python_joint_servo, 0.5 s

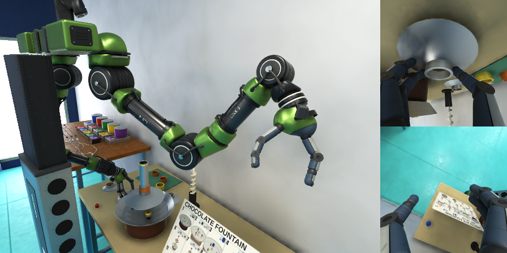R joints 75 52 92 -19 -107 147, 138 -827 593, -52 -4 -85, -38 91 19, 97, tips 0 -58 146, 12 56 147, -12 56 147. L joints -39 -33 100 -55 -31 -69, 303 70 57, 26 -43 -87, 92 38 9, 57, tips 0 24 147, 12 -59 147, -12 -40 148. Torso joints 725. Base. Camera -315 -952 810, 72 63 -28, 66 -75 2
right.servo_j([1.302, 0.902, 1.611, -0.331, -1.875, 2.573])
right.gripper.move(0.097)
right.move_thumb(0.000, -0.058, 0.146)
right.move_index(0.012, 0.056, 0.147)
right.move_middle(-0.012, 0.056, 0.147)
left.servo_j([-0.679, -0.577, 1.748, -0.967, -0.548, -1.212])
left.gripper.move(0.057)
left.move_thumb(0.000, 0.024, 0.147)
left.move_index(0.012, -0.059, 0.147)
left.move_middle(-0.012, -0.040, 0.148)
torso.move(0.725)
base.move(0.000, 0.000, 0.000)

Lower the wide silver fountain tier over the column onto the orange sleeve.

right.move_thumb(0.000, -0.059, 0.146)
right.move_index(0.012, 0.057, 0.147)
right.move_middle(-0.012, 0.057, 0.147)
left.servo_j([-0.810, -0.635, 2.027, -0.945, -0.833, -1.324])
left.gripper.move(0.042)
left.move_thumb(0.000, 0.010, 0.143)
left.move_index(0.012, -0.058, 0.147)
left.move_middle(-0.012, -0.020, 0.145)
